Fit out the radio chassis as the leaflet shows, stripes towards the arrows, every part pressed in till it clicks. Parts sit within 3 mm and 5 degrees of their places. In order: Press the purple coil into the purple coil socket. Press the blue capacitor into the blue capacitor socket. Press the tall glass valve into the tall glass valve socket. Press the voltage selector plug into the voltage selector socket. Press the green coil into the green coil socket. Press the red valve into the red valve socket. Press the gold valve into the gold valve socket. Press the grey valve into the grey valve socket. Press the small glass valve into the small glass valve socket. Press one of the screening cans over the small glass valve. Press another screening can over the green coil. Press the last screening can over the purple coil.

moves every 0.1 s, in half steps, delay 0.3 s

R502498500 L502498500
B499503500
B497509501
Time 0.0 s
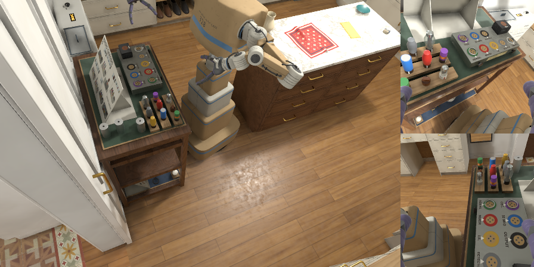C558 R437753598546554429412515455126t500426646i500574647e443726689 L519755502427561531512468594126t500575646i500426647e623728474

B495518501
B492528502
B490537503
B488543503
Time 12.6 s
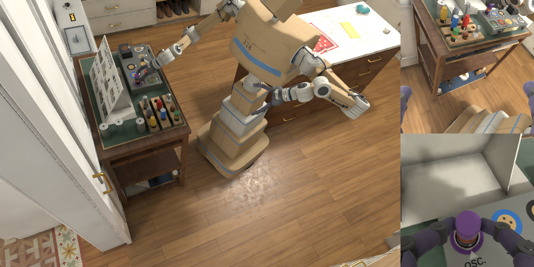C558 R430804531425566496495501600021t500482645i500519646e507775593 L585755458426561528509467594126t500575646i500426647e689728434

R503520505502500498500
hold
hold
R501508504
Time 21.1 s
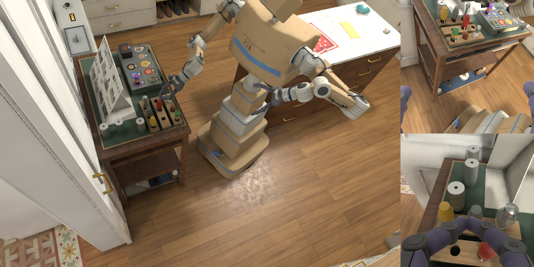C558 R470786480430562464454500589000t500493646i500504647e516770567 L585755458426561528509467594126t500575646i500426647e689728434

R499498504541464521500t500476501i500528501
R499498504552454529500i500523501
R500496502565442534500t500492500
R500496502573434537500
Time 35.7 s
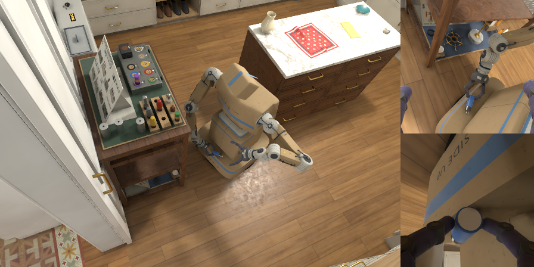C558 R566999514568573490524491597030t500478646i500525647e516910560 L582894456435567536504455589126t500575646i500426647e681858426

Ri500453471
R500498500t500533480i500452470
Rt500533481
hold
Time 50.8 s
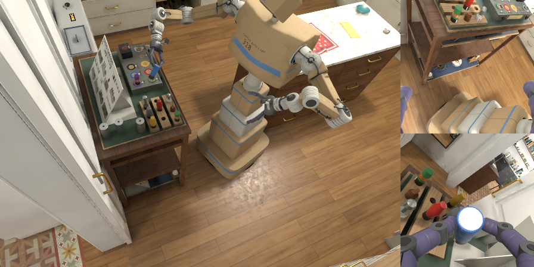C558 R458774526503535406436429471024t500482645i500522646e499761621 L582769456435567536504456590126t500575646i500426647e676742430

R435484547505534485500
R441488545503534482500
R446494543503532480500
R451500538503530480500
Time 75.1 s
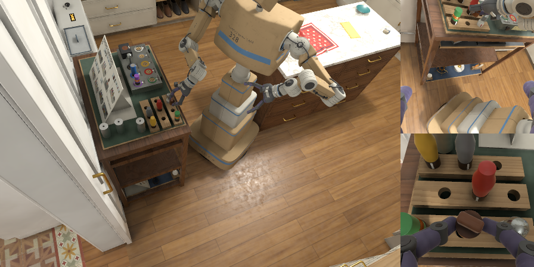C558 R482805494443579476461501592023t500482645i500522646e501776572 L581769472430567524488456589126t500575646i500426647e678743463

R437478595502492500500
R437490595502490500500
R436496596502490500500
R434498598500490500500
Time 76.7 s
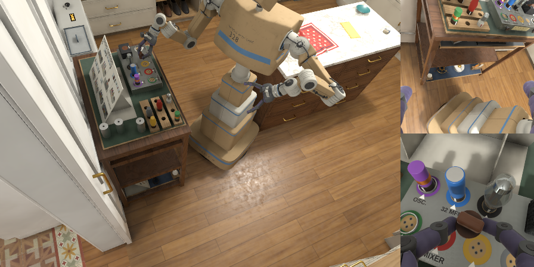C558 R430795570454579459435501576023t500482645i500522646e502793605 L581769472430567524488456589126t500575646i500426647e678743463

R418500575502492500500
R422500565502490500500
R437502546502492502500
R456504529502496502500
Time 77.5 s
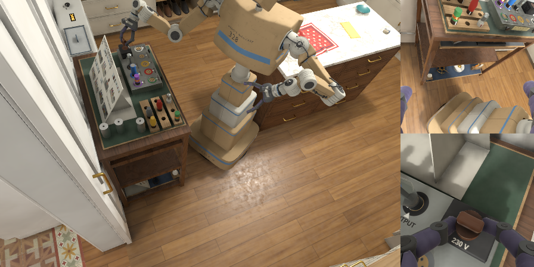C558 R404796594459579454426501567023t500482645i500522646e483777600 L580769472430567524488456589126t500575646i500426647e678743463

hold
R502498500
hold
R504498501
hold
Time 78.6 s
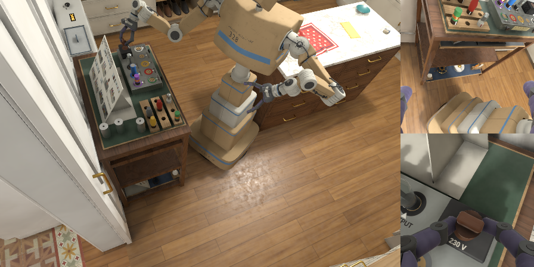C558 R404797594458579455426500568023t500482645i500522646e483777600 L581769472430567524488456589126t500575646i500426647e678743463

R502512498
R502512500
R502510502
R502512502
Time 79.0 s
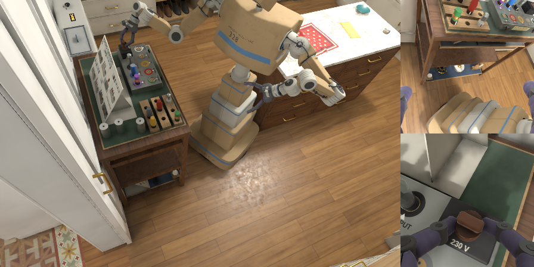C558 R404800593457579456428500569023t500482645i500522646e485779598 L581769472430567524488456589126t500575646i500426647e678743463

R502514500
R502512500
hold
Rt500531483i500452468
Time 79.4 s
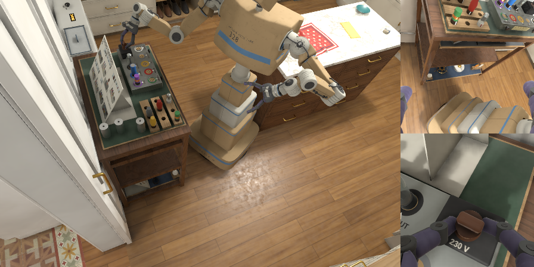C558 R404802593457579456428500569023t500482645i500522646e486779597 L581769472430567524488456589126t500575646i500426647e678743463

hold
R502506500
R502514500
R502520500500500498500
R502522500
R500518500
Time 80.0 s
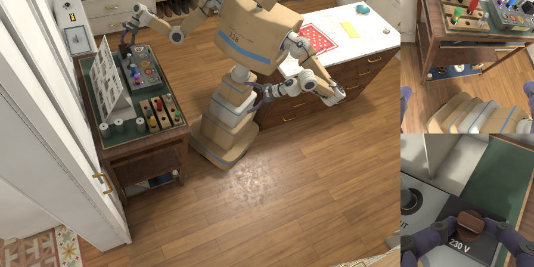C558 R404803593457579456428499569023t500482645i500522646e486779597 L581769472430567524488456589126t500575646i500426647e678743463

Rt500533481i500453470
hold
hold
R502508502t500517493i500473489
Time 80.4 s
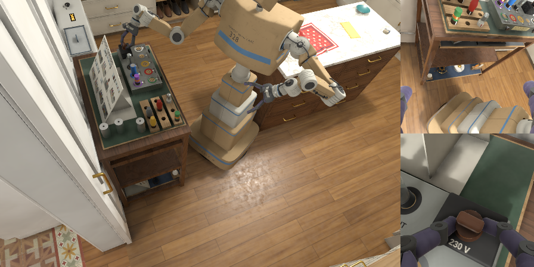C558 R404804593457579456428499569023t500482645i500522646e486779597 L581769472430567524488456589126t500575646i500426647e678743463

R502500502t500499500i500499500
Rt500498500i500501500
Rt500496500i500503500
Rt500492500i500506500
Rt500491501i500507501
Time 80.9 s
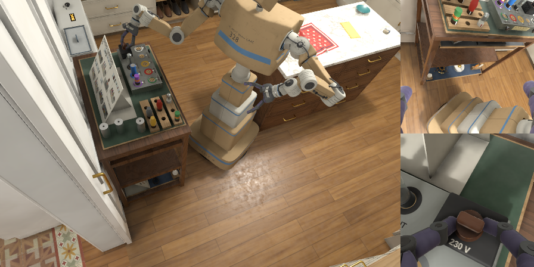C558 R404804593457579456428500569026t500480645i500523646e486779597 L581769472430567524488456589126t500575646i500426647e678743463

Rt500491501i500508501
R504500503t500493501i500507501
R523498510t500494501i500507501
R546496514498500502500i500503501
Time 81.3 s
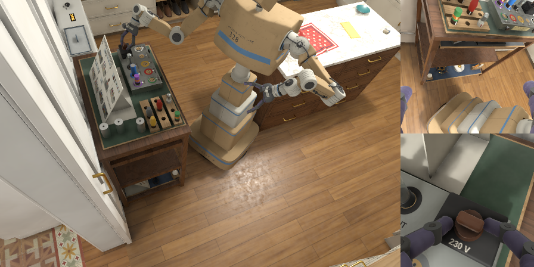C558 R404804593457579456428500569037t500473645i500527646e486779597 L581769472430567524488456589126t500575646i500426647e678743463

R572496496498502502500t500508499i500488498
R587498468498502502500t500521495i500470491
R590498439496502501500t500531488i500457480
R583498421496502501500t500494502i500509503
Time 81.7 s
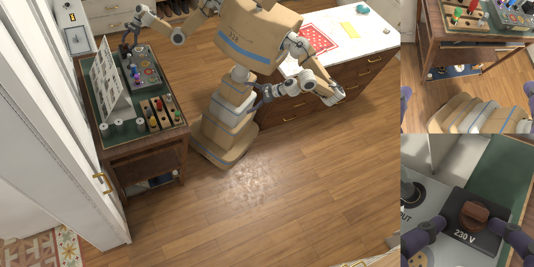C558 R410804595456578455428500570049t500467646i500533647e492785598 L580769472430567524488456589126t500575646i500426647e678743463

R574498413496502501500
R570500411496500501500t500483505
R568498410496500501500i500511502
R568498410495500503500
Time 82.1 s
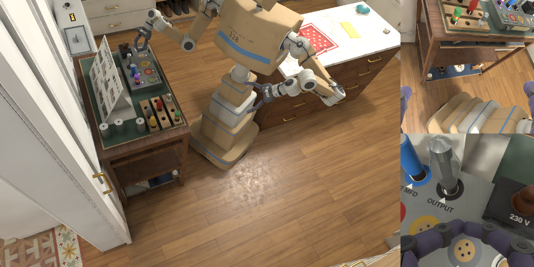C558 R428803581454577456430499572013t500481643i500511642e509795597 L581769472430567524488456589126t500575646i500426647e678743463

R568498410495502503500
R566496414495502503500
R566496412
R569496408495500503500
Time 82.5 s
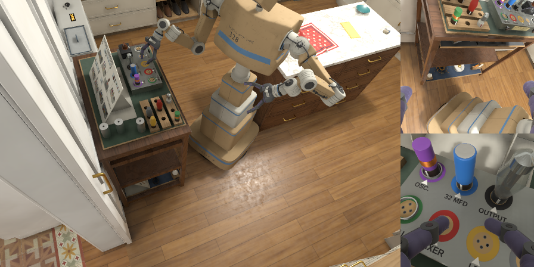C558 R442804561452575455431499572041t500471646i500529647e520800602 L581769472430567524488456589126t500575646i500426647e678743463

R566494412493500503500
R568494412494500501500
R571496409496500501500
R571498409496500501500
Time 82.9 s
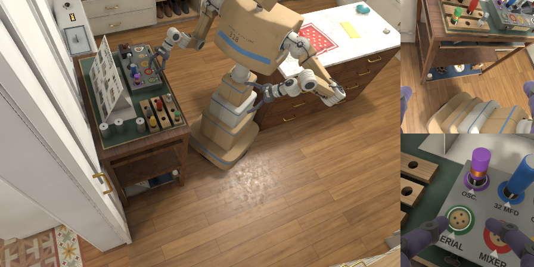C558 R456804542449573455432499574042t500471646i500529647e511798615 L581769472430567524488456589126t500575646i500426647e678743463

R568496412496500501500
R570494411496500501500
R568494410496500501500
R569494408496500501500
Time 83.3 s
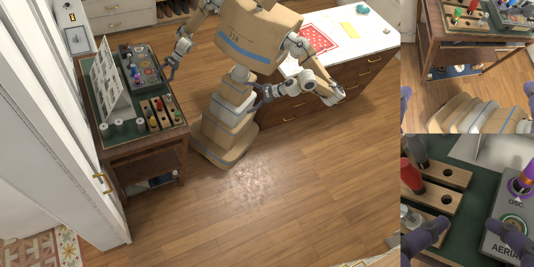C558 R470804523447571454434499575042t500471646i500529647e491787609 L581769472430567524488456589126t500575646i500426647e678743463

R566494412498500502500
R568494412498500502500
R566494414496502501500
R561494417
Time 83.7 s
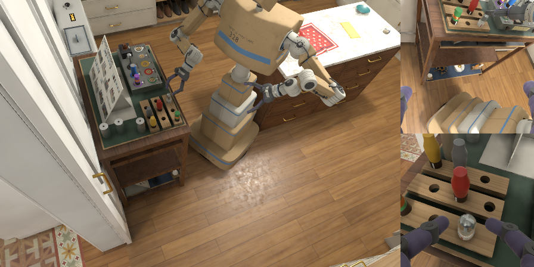C558 R484804503445569453435499576042t500471646i500529647e491780588 L581769472430567524488456589126t500575646i500426647e678743463

R548496437498500502500
R534496457498500502500
R516496480
R505496497
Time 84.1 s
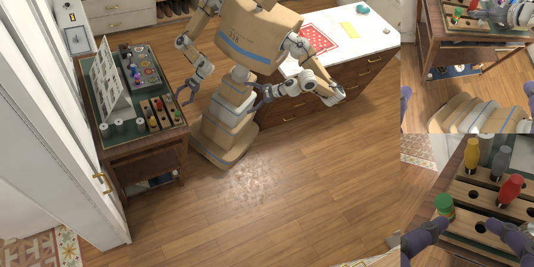C558 R497804485443568453436500577042t500470646i500529647e502775571 L581769472430567524488456589126t500575646i500426647e678743463

hold
hold
hold
hold
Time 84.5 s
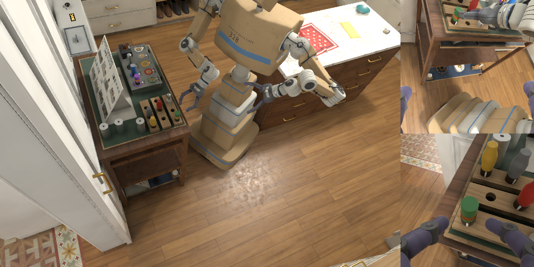C558 R500803480443567452436500577042t500471646i500529647e504775568 L581769472430567524488456589126t500575646i500426647e678743463

R497496504
hold
hold
R499498504
hold
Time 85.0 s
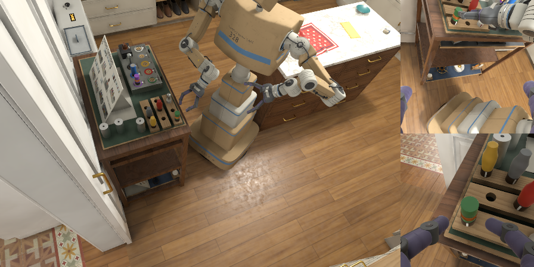C558 R500803480443567452436500577042t500471646i500529647e504775568 L581769472430567524488456589126t500575646i500426647e678743463

hold
R491508494500504500500
R480520486500508500500
R473528479498508500500
R471530479498506500500
R474526483
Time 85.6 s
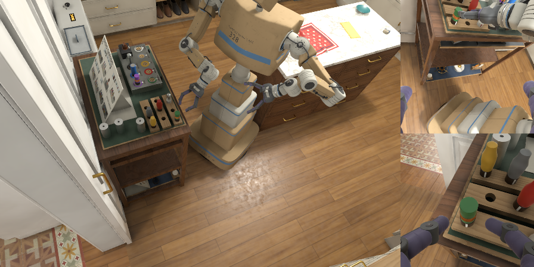C558 R499805479442567454437500578042t500471646i500529647e506775567 L581769472430567524488456589126t500575646i500426647e678743463

R481518491500502500500t500505500i500495500
R489508496
R496502499t500505500i500495500
R500498502t500505500i500495500
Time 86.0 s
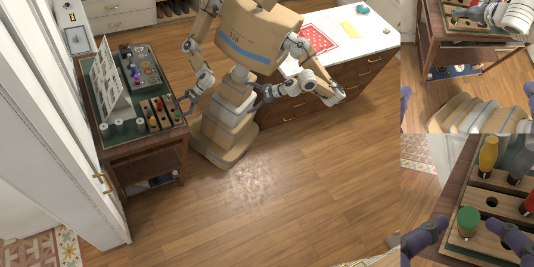C558 R493811475440567456441500581042t500471646i500529647e509775565 L581769472430567524488456589126t500575646i500426647e678743463

Rt500505500i500495500
Rt500504500i500495500
Rt500501500i500498499
Rt500513495i500479492
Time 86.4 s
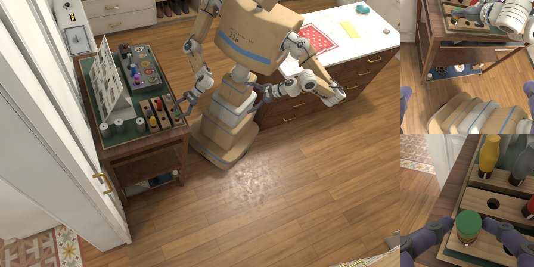C558 R492812474440567456441500581030t500477646i500523647e510775565 L581769472430567524488456589126t500575646i500426647e678743463

Rt500526488i500462480
Rt500534481i500453469
hold
R499494504t500534481i500453469
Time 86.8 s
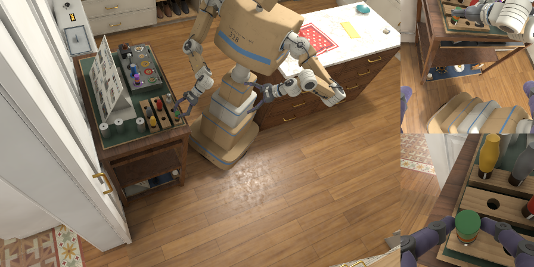C558 R492812474440567456441500581023t500480646i500520646e510775565 L581769472430567524488456589126t500575646i500426647e678743463

R499478504
R501458506
R502438523
R502430545500502500500
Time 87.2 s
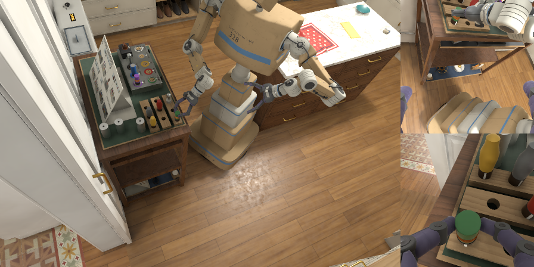C558 R492812474440567456441500581021t500481645i500519646e509775565 L581769472430567524488456589126t500575646i500426647e678743463

R501440575500504500500
R502462596500506500500
R501482608500508500500
R497494609502508500500
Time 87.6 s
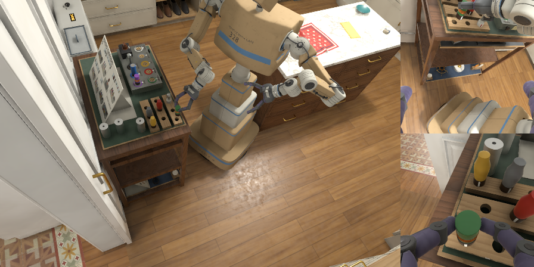C558 R493800480440567456441500581021t500481645i500519646e501773568 L581769472430567524488456589126t500575646i500426647e678743463

R485498607502508500500e447496560
R470498602502508500500
R453500597502508500500
R438500589502508498500
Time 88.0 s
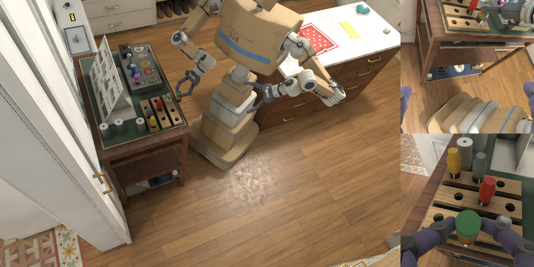C558 R493796499438566458444501583021t500481645i500519646e490771577 L581769472430567524488456589126t500575646i500426647e678743463

R423500580500510498500
R417498569500508500500
R410498561502508500500
R407498557502506502500
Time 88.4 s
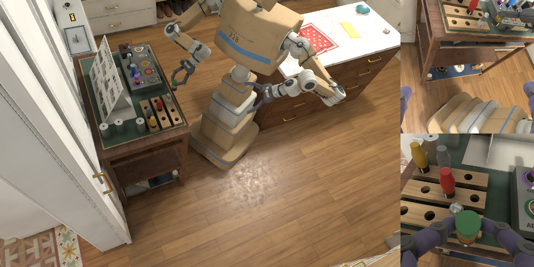C558 R482796521437567461449501586021t500481645i500519646e478770598 L581769472430567524488456589126t500575646i500426647e678742463

R412498552500506502500
R417498546500506502500
R435502537e513516533
R457506525500504502500
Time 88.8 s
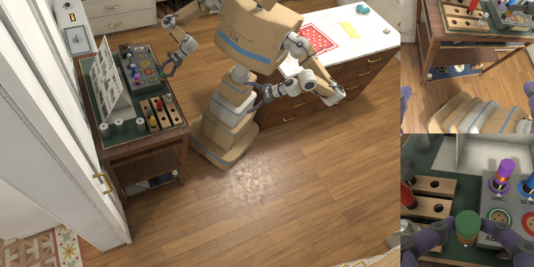C558 R463797534435567465453500588021t500481645i500519646e477771615 L581769472430567524488456589126t500575646i500426647e678742463

R480504513
hold
hold
hold
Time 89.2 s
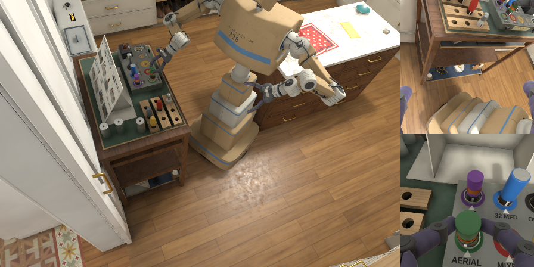C558 R451798540434567467455500589021t500481645i500519646e479774620 L581769472430567524488456589126t500575646i500426647e678742463

hold
hold
R502496500
hold
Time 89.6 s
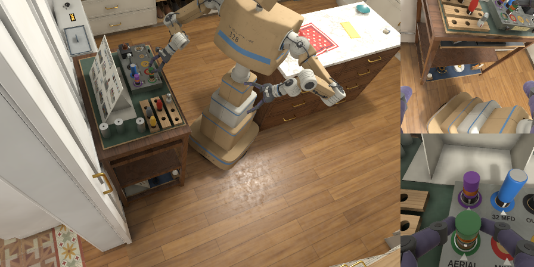C558 R451798540433567467455500590021t500481645i500519646e479774621 L581769472430567524488456589126t500575646i500426647e678742463

hold
R504498503
hold
R502498502
